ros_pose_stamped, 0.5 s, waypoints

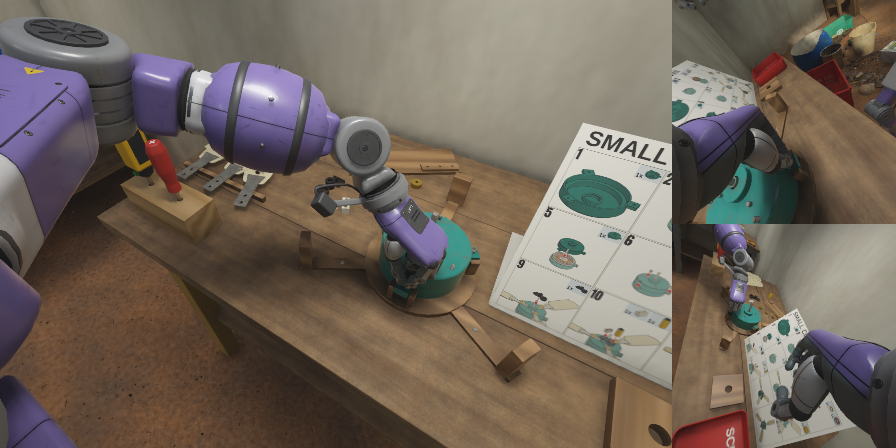R 462 -332 322, 0 0 -100, 61 79 0, 16, tips 17 25 106, 17 69 108, 6 44 74, -10 40 66. L 451 100 71, 0 0 -100, 0 100 0, 0, tips 16 -42 124, 17 -52 125, 7 -43 71, -10 -40 63. Base. Head 32 47. Camera 160 43 491, 58 36 -73, 53 -85 0
right_pose: {position: {x: 0.4624, y: -0.3318, z: 0.3216}, orientation: {x: 0.322, y: 0.947, z: 0.002, w: 0.001}}
right_gripper: {position: 0.0158}
right_thumb: {thumb_x: 0.0167, thumb_y: 0.0253, thumb_z: 0.1062}
right_index: {index_x: 0.0173, index_y: 0.0687, index_z: 0.1079}
right_middle: {middle_x: 0.0063, middle_y: 0.0435, middle_z: 0.0740}
right_ring: {ring_x: -0.0099, ring_y: 0.0405, ring_z: 0.0660}
left_pose: {position: {x: 0.4509, y: 0.1002, z: 0.0705}, orientation: {x: 0.000, y: -1.000, z: -0.001, w: 0.000}}
left_gripper: {position: 0.0000}
left_thumb: {thumb_x: 0.0157, thumb_y: -0.0425, thumb_z: 0.1240}
left_index: {index_x: 0.0167, index_y: -0.0519, index_z: 0.1250}
left_middle: {middle_x: 0.0066, middle_y: -0.0434, middle_z: 0.0711}
left_ring: {ring_x: -0.0100, ring_y: -0.0401, ring_z: 0.0631}
base: {forward: 0.0000, left: 0.0000, turn_left: 0.000}
head: {pan: 0.564, tilt: 0.819}

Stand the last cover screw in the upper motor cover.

right_pose: {position: {x: 0.4628, y: -0.3318, z: 0.3216}, orientation: {x: 0.322, y: 0.947, z: 0.001, w: 0.001}}
right_gripper: {position: 0.0161}
right_thumb: {thumb_x: 0.0166, thumb_y: 0.0253, thumb_z: 0.1061}
right_index: {index_x: 0.0173, index_y: 0.0686, index_z: 0.1079}
right_middle: {middle_x: 0.0063, middle_y: 0.0431, middle_z: 0.0736}
right_ring: {ring_x: -0.0099, ring_y: 0.0405, ring_z: 0.0661}
left_pose: {position: {x: 0.4514, y: 0.1007, z: 0.0974}, orientation: {x: 0.000, y: -1.000, z: -0.001, w: 0.000}}
left_gripper: {position: 0.0007}
left_thumb: {thumb_x: 0.0154, thumb_y: -0.0332, thumb_z: 0.1240}
left_index: {index_x: 0.0158, index_y: -0.0600, index_z: 0.1253}
left_middle: {middle_x: 0.0064, middle_y: -0.0434, middle_z: 0.0733}
left_ring: {ring_x: -0.0100, ring_y: -0.0399, ring_z: 0.0651}
base: {forward: 0.0002, left: 0.0001, turn_left: 0.000}
